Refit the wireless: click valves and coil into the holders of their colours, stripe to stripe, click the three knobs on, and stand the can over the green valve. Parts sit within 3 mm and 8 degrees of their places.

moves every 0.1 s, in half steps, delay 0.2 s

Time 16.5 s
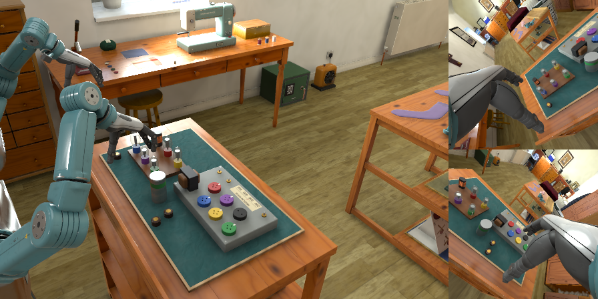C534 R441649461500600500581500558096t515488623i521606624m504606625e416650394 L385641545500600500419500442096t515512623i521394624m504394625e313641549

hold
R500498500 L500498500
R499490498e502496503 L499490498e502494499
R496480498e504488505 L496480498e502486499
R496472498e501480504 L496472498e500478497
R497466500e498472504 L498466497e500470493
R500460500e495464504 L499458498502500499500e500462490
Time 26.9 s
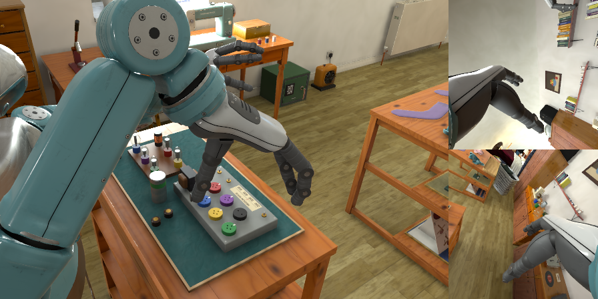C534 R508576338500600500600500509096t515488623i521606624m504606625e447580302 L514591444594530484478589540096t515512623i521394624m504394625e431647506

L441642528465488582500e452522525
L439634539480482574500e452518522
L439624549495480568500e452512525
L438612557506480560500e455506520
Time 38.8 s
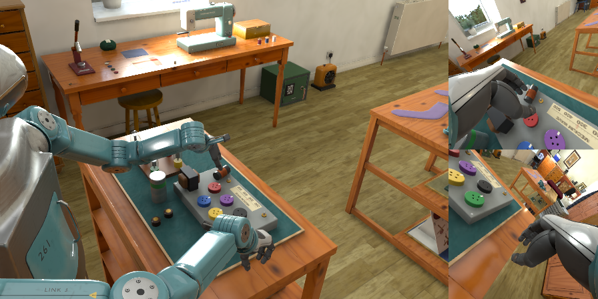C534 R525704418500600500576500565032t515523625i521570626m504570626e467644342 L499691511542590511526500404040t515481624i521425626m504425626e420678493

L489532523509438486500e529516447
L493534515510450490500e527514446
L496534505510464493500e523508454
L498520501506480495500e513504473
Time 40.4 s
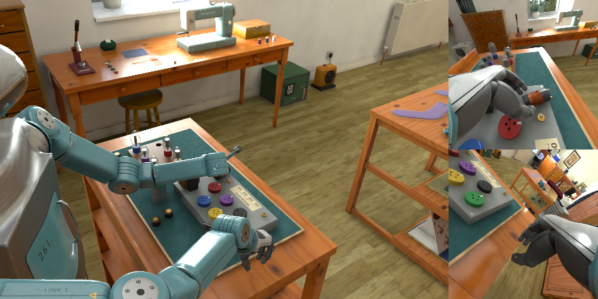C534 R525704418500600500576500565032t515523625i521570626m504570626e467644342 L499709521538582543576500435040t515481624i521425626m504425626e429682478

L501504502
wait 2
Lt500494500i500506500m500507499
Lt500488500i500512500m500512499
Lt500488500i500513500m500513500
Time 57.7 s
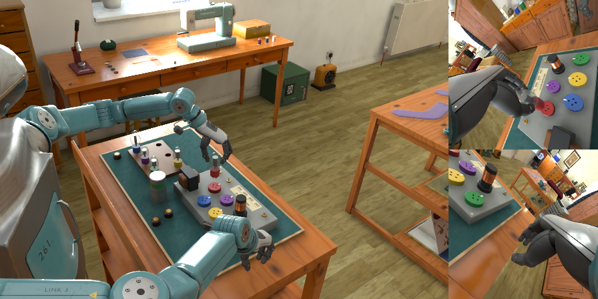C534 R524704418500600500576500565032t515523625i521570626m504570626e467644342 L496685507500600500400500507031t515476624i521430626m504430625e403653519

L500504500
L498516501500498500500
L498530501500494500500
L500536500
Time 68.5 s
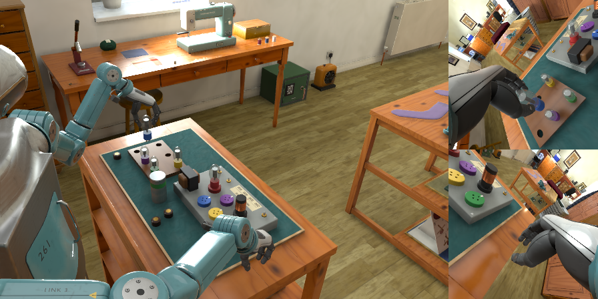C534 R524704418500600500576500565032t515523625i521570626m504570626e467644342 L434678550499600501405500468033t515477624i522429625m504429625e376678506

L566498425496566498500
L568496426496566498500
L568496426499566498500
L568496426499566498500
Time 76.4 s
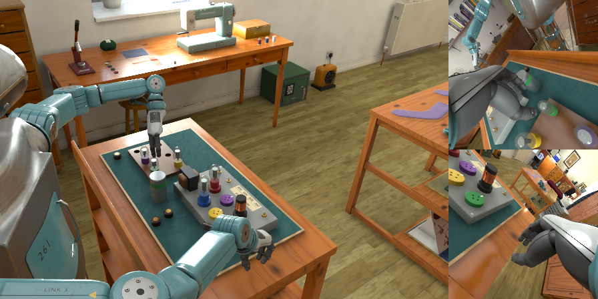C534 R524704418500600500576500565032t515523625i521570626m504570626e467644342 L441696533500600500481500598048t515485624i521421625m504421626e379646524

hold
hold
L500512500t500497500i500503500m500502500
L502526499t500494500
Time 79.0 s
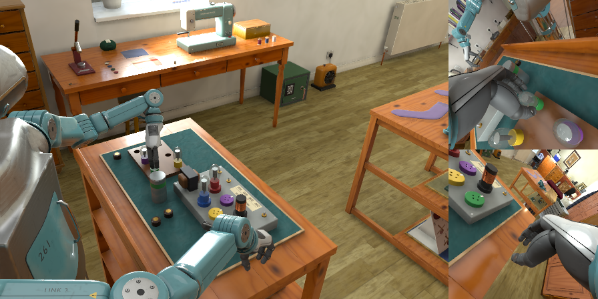C534 R525704418500600500576500565032t515523625i521570626m504570626e467644342 L440708534500600500481500598042t515482624i521425625m504424626e386667515

Lt500501500i500501500m500501500
Lt500493498i500504498m500502498
Lt501485496i500509497m500504498
Lt502479494i500512496m500506497
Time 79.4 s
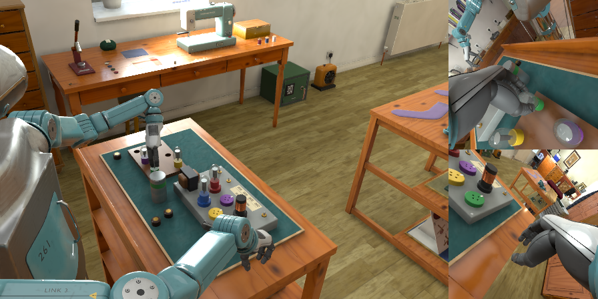C534 R525704418500600500576500565032t515523625i521570626m504570626e467644342 L440708534500600500481500598028t515477625i521433626m504433626e386667515

L500486500500496500500
L500458500500490500500t502480494i499513496m500508497e482476513
L502428496500478500500e462456523
L505404486500462500500e445448523
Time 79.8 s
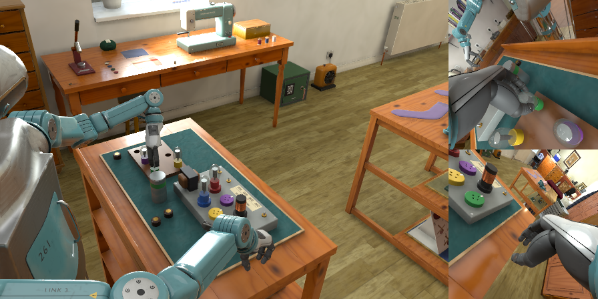C534 R525704418500600500576500565032t515523625i521570626m504570626e467644342 L440706534500600500479500598025t515474624i522434625m504434625e384665517

L514396465500450500500e441452518
L525408440499446498500e452474505
L536432417497446500500e468504493
L544462404497446500500
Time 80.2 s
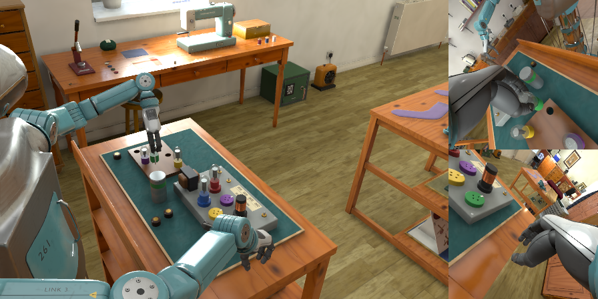C534 R524704418500600500576500565032t515523625i521570626m504570626e467644342 L442686529500600501451499587025t515474624i521434625m503434625e373656520

L548486396497444500500e494536482
L551498394499444498500e502530486
L555504396499444498500e515510497
L563506400499446498500e531484512
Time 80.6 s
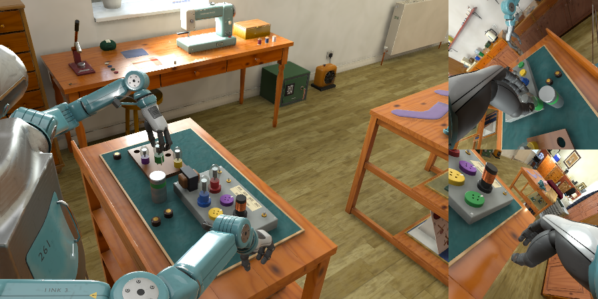C534 R525704418500600500576500565032t515523625i521570626m504570626e467644342 L451678508499600500420499561025t515474624i521434625m503434625e371661518

L565504413499450498500e546462523
L555502436499462498500
L546502454499470498500
L543502464499474498500e552456517
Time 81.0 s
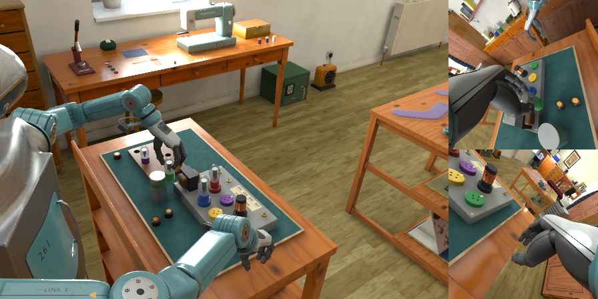C534 R525704418500600500576500565032t515523625i521570626m504570626e467643342 L464679488499600500404499527025t515474624i521434625m503434625e380653522

L544502466500472497500
L555504463499468498500
L567502456499466498500
L575502453502462499500
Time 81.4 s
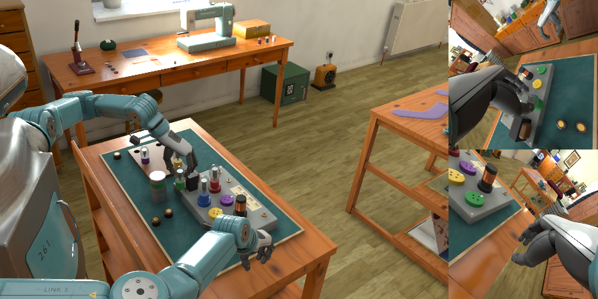C534 R524704418500600500576500565032t515523625i521570626m504570626e467644342 L471680481499600500400499510025t515474624i521434625m503434625e389649523

L588502448502454499500
L599504443500448500500
L604508442500446500500
L596516448502448499500
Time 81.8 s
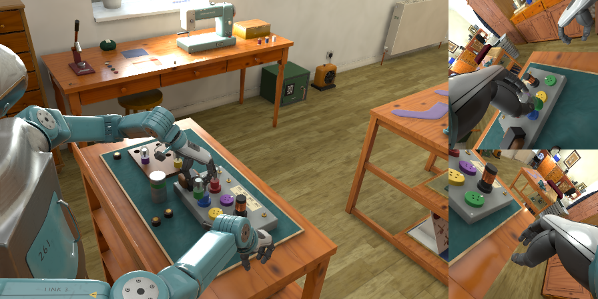C534 R524704418500600500576500565032t515523625i521570626m504570626e467644342 L490680469500600499403500475025t515474624i521434625m503434625e421665504

L567530464502460499500
L539538479502472499500
L515526494
hold
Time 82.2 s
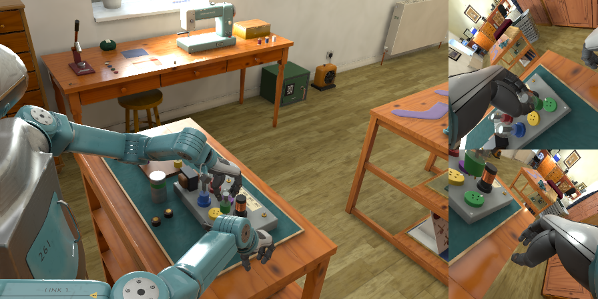C534 R525704418500600500576500565032t515523625i521570626m504570626e467644342 L507685458499600500417499445025t515474624i521434625m503434625e436667487

hold
hold
L500502500
hold
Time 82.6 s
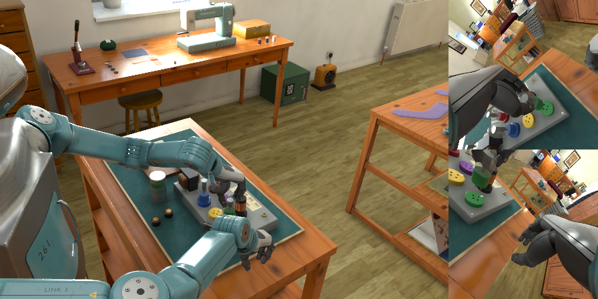C534 R525704418500600500576500565032t515523625i521570626m504570626e467644342 L509687458500600500419500442025t515474624i521434625m503434625e437668487

L500502500
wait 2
L500516500
L500530500500504500500
L500536500
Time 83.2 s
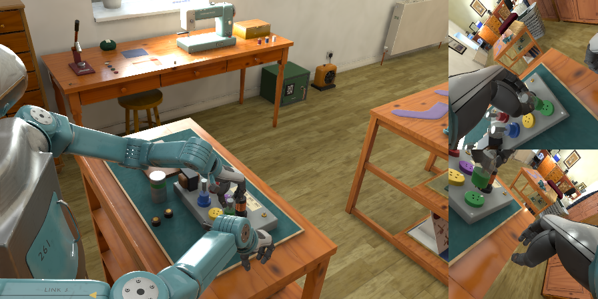C534 R525704418500600500576500565032t515523625i521570626m504570626e467644342 L509688458500600500418500442025t515474624i521434625m503434625e436668487

L500536500
L500530500
L500522500
L500512500
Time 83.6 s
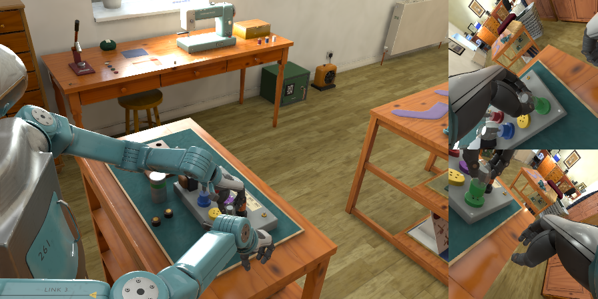C534 R525704418500600500576500565032t515523625i521570626m504570626e467644342 L509696458500600500417500444025t515474624i521434625m503434625e433671487

hold
hold
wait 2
L500498500
hold
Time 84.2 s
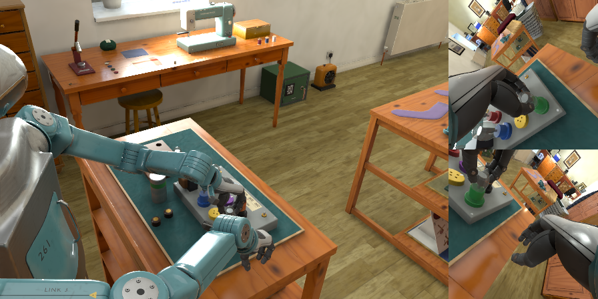C534 R525704418500600500576500565032t515523625i521570626m504570626e467644342 L509697458500600500417500444025t515474624i521434625m503434625e433672487

L500498500
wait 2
L500508500t501477493i499516495m501508498
L500518500t502472490i499520493m502510497
L499522498t502471490
L499522498i499520493m501511496
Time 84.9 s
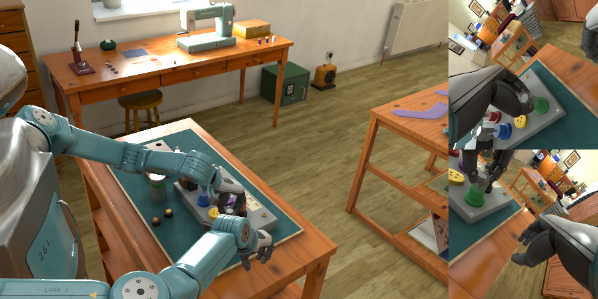C534 R525704418500600500576500565032t515523625i521570626m504570626e467644342 L509699458500600500417500444025t515474624i521434625m504434625e432672487

L497528500
L498532501
L497532500
hold
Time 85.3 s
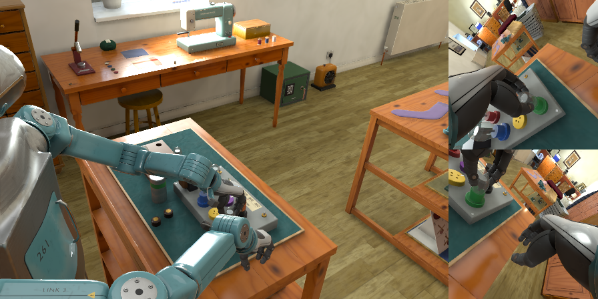C534 R524704418500600500576500565032t515523625i521570626m504570626e467644342 L509699458502600500418502443024t515474624i521435625m504434625e432673487

hold
L497520500
L497510500
L497500500e502494506
L497492500
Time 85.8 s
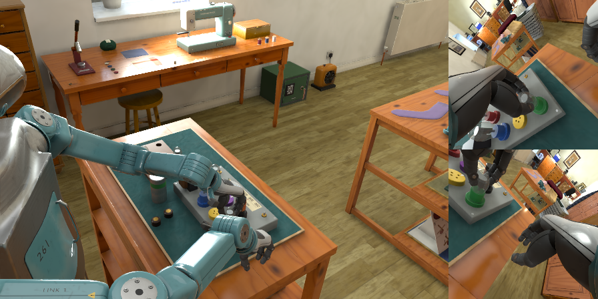C534 R524704418500600500576500565032t515523625i521570626m504570626e467644342 L509699458501600500418501443024t515474624i521435625m504434625e432673487

hold
L499492498
hold
hold
L500496500t502477493i500515495m500509497
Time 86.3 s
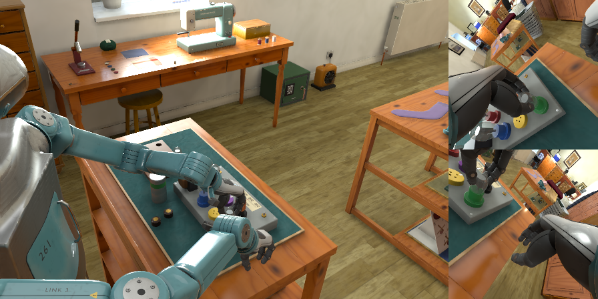C534 R525704418500600500576500565032t515523625i521570626m504570626e467644342 L509699458500600500418500443024t515474624i521435625m504434626e433672487

L500498500t501492498i500505499m500503499
L500498500t500501500i500499500m500499500
Lt500501500i499498500m500498500
Lt500501500i499498500m500498500
Lt500501500i500498500m500498500
Lt500505500i500495500m500495500
Lt500506500i500494500m500493500
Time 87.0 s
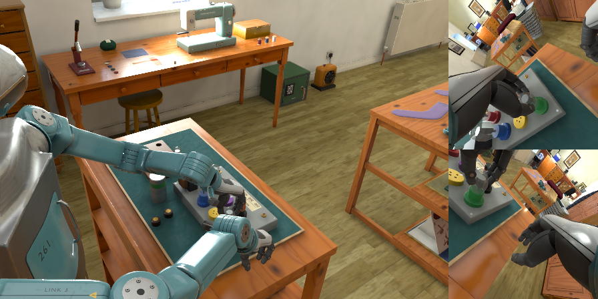C534 R525704418500600500576500565032t515523625i521570626m504570626e467644342 L509698458500600500417500443030t515477625i520432626m504432626e433672487

Lt500504500i500495500
hold
Lm500499499
L500482500500502500500
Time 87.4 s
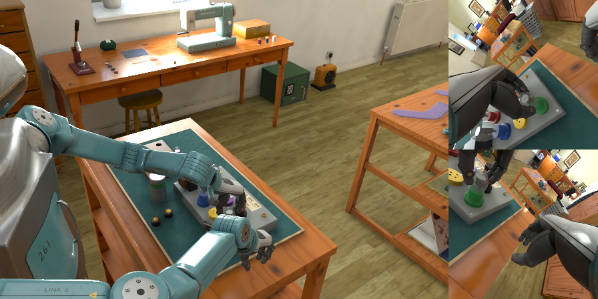C534 R525704418500600500576500565032t515523625i521570626m504570626e467644342 L509698458500600500417500444041t515482625i521426626m504425626e433672487

L500452500
L491424509500506500500
L479412522500510500500
L464422543498512501500
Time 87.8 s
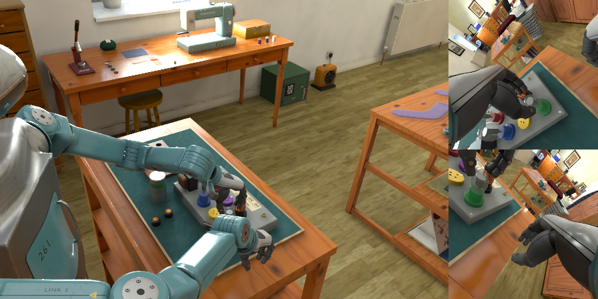C534 R525704418500600500576500565032t515523625i521570626m504570626e467644342 L509691458500600500417500445041t515482625i521426626m504425625e434670487

L449444562498512501500
L437468573500512500500
L430484578501512502500e420484577
L430496580501512502500
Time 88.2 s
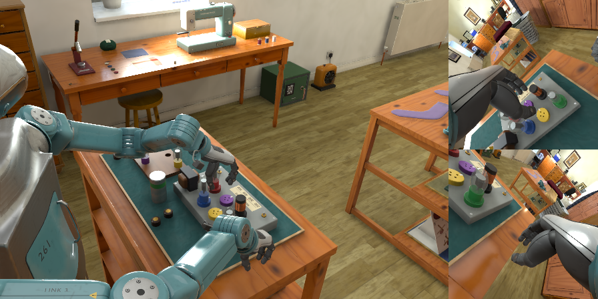C534 R525704418500600500576500565032t515523625i521570626m504570626e467644342 L498676471501600500412500453041t515482625i521426626m504425625e427664500

L431500582500512500500
L430502580498512501500
L430502580498512501500
L438500572500510500500e385418553
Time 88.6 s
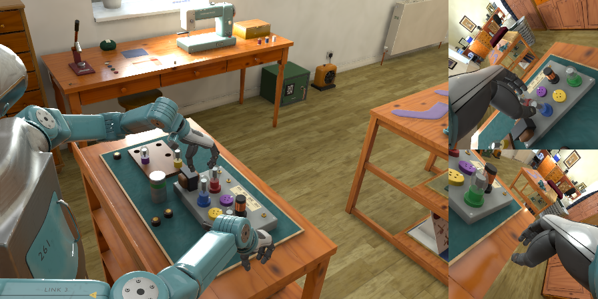C534 R525704418500600500576500565032t515523625i521570626m504570626e467644342 L483676488500600500408500462041t515482625i521426626m504425625e405659516

L451498555501510502500e409432534
L460500544501508502500e434484508
L461502545500506500500e446540487
L450502561500508500500e446570473
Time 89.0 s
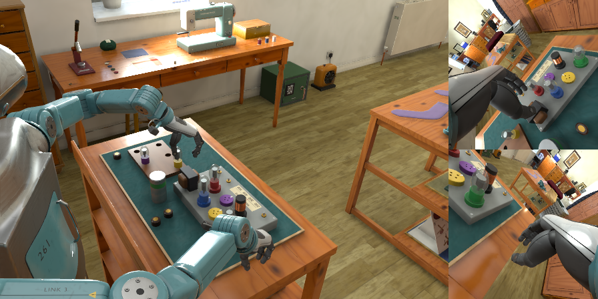C534 R524704418500600500576500565032t515523625i521570626m504570626e467644342 L472675501500600500405500469041t515482625i521426626m504425625e385647524

L435500577501510502500
L428502584501510502500
L427502583501512502500
L430500580501512502500
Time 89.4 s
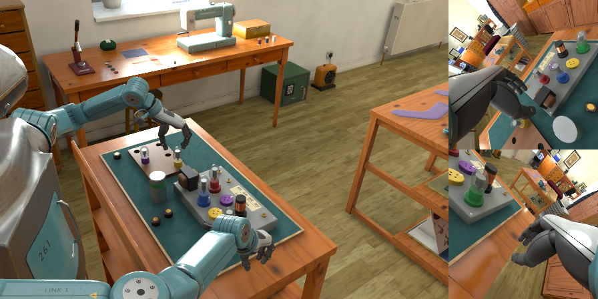C534 R524704418500600500576500565032t515523625i521570626m504570626e467644342 L459676516500600499403500476041t515482625i521426626m504425625e372662517

L431500582501512502500
L431502582500512500500
L430508580500512500500
L433520578501512502500
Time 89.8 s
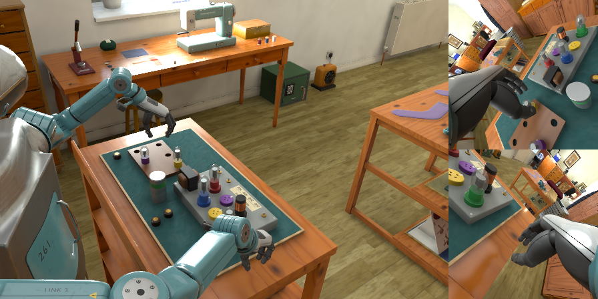C534 R525704418500600500576500565032t515523625i521570626m504570626e467644342 L444676534501600499401500485041t515482625i521426626m504425625e364667512

L438536572501512502500
L451560558501512502500
L462580543501512502500
L478584524501510502500
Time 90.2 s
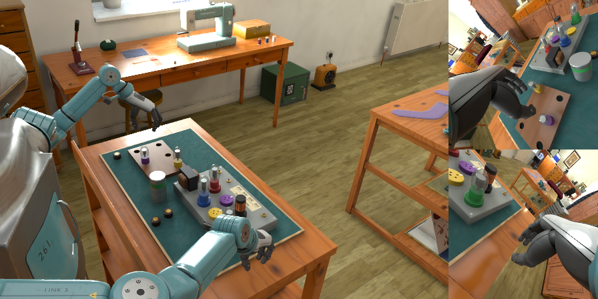C534 R525704418500600500576500565032t515523625i521570626m504570626e467644342 L431684549500600499400500494041t515482625i521426626m504425625e360669509

L493572510503508500500
L500542503
L500514500
L500502500500500500500
